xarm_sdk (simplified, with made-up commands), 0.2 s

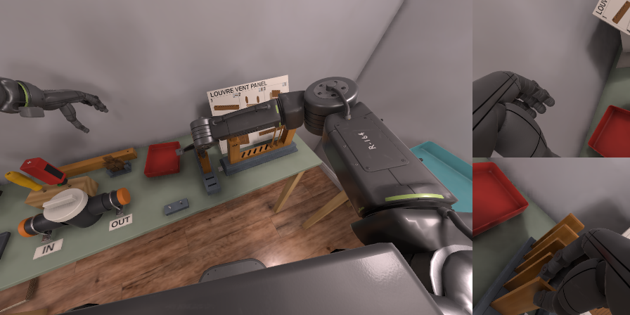R 530 48 961, -4 -1 -100, 98 21 -4, 5, tips 13 28 105, 20 45 106, 5 47 105, -8 34 56, -18 33 50. L 563 328 1141, 16 -8 -98, -89 42 -18, 66, tips 12 0 104, 18 -78 106, 3 -79 105, -11 -79 102, -23 -80 90. Base. Head -10 52. Camera 128 -11 1432, 60 -11 -79, -18 -98 0
right.set_servo_cartesian([530.2, 48.4, 961.4, -177.9, -0.1, 102.4])
right.set_gripper_position(54)
right.move_thumb(12.8, 28.0, 104.9)
right.move_index(20.4, 44.9, 105.7)
right.move_middle(5.1, 46.6, 105.0)
right.move_ring(-8.2, 34.0, 55.5)
right.move_little(-17.8, 32.7, 50.2)
left.set_servo_cartesian([562.9, 327.8, 1140.9, -169.9, -0.2, -115.1])
left.set_gripper_position(695)
left.move_thumb(12.4, 0.0, 104.3)
left.move_index(17.9, -78.3, 105.6)
left.move_middle(3.1, -78.8, 105.3)
left.move_ring(-10.5, -79.3, 102.4)
left.move_little(-23.5, -79.6, 90.0)
base.move(0.0, 0.0, 0.0)
head.move(-10.1, 51.9)

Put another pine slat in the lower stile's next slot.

right.set_servo_cartesian([530.0, 46.7, 995.6, -178.3, 0.2, 102.9])
right.set_gripper_position(0)
right.move_thumb(16.8, 63.1, 86.9)
right.move_index(16.4, 30.9, 98.7)
right.move_middle(4.1, 29.6, 96.0)
right.move_ring(-8.2, 34.0, 52.5)
right.move_little(-17.8, 32.7, 48.2)
left.set_servo_cartesian([563.1, 327.9, 1140.7, -169.9, -0.2, -115.1])
left.set_gripper_position(694)
left.move_thumb(12.5, 0.8, 104.9)
left.move_middle(3.6, -79.3, 105.4)
left.move_ring(-10.1, -79.0, 102.4)
left.move_little(-23.5, -79.8, 89.9)
